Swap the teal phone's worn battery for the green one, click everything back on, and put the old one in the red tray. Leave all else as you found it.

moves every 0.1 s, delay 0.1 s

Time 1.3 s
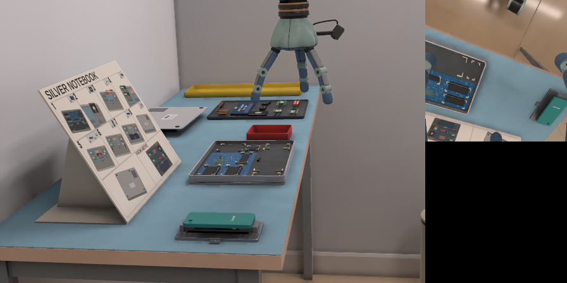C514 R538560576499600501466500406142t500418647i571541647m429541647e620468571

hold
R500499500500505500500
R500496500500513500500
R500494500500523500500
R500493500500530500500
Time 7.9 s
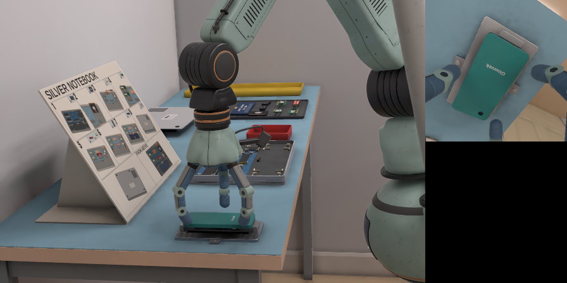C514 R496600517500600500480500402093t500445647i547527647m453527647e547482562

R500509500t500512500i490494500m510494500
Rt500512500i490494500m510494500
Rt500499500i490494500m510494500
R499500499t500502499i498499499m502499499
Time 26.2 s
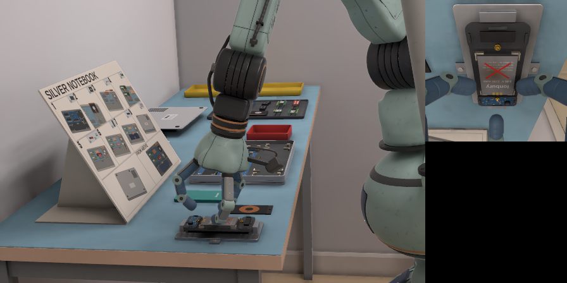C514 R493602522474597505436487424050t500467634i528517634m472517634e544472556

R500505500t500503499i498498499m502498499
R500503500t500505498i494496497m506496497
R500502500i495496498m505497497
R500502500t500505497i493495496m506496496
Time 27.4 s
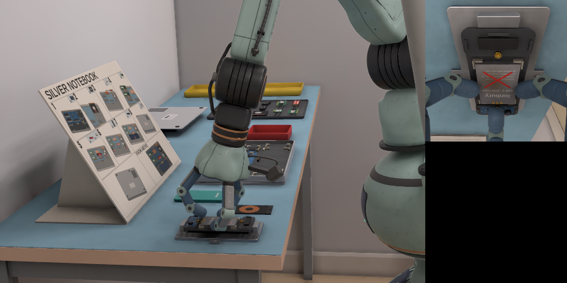C514 R493605522474596505436487424034t500471632i525517632m486508628e542473555

hold
Rt500512494i485487491m502498498
hold
R499501499t500513494i483486490m502498499
R500499499
Rt500514493i482485489m502499499
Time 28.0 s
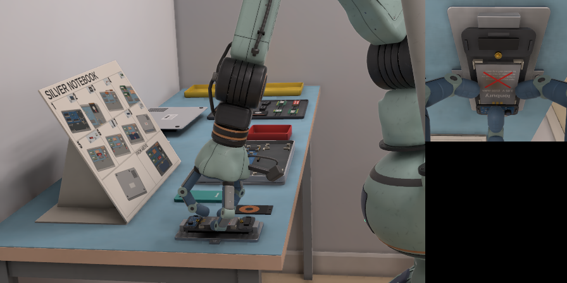C514 R493605522474596505437487424031t500472633i525517633m489506625e542473555

R500498499i481485487m502499499
hold
Rt500515491i480484486m502499499
hold
Rt500516490i479483484m502499498
hold
Rt500517490i478482483m502499499
Rt500518489i477482482m502499499
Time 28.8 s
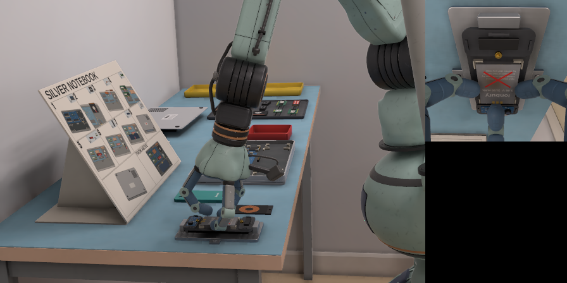C514 R493605522474596505437487424028t500472633i525517633m494503623e543473555

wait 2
R500492499t500515491i481483486m498502502
R500484500t500512493i484485489m495503505
R500475506t500511493i488485491m493504505
R500471516500502500500t500507496i498485496m490505506
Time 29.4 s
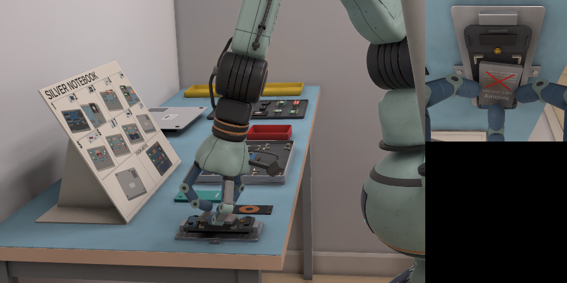C514 R493601522474596505437487424027t500472634i519520632m493504624e544471556

R499471530500503500500t500504497i503489498m489506505
R497476542500505499500
R495486550500506499500i499490497m496502501
R494495552500506500500t500506497i495491497m500500499
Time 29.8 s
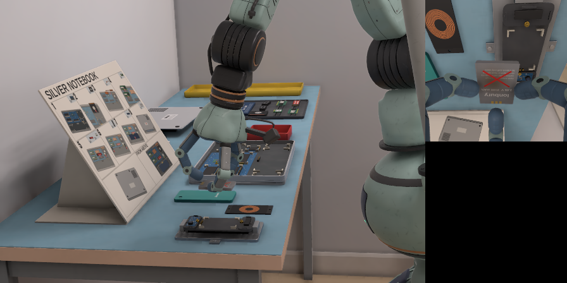C514 R493590534474596506433487427037t500471633i525516633m482510630e552464567

R494499553500507500500t500507497i493491496
R495499554501508500500m502499499
R497499554501508500500i492491494m502499499
R499500554501508500500i492491495
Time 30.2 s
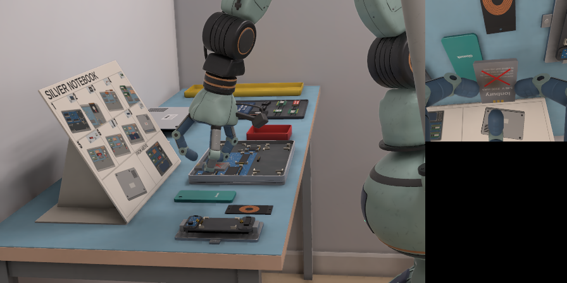C514 R490588557475597508426487434038t500471633i526516634m482510629e556461577

R501500554501508500500
R504500553501508500500
R507500553501508500500
R509500553501508500500
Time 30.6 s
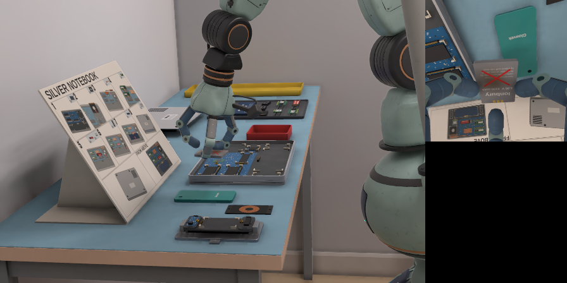C514 R491588580476597511419487443037t500471633i526516633m483510629e559460583

R510500553501509500500
R509500553501509500500
R509499553501508500500
R510499553501508500500
